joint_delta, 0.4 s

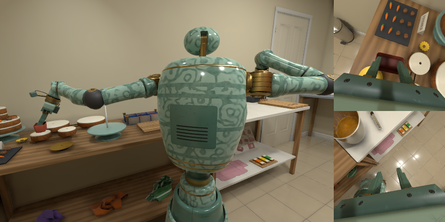R joints 84 68 -43 135 139 -135 96, 408 -293 1110, 40 1 -91, 25 -96 9, 40. L joints 112 145 -82 71 80 -106 98, -203 792 994, -42 31 -85, 61 79 -1, 46. Torso joints 295. Base. Camera -697 -114 1222, 91 35 -22, 35 -93 -3

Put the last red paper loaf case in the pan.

R496501503501497503497500 L631521549730601256542501 B500500500
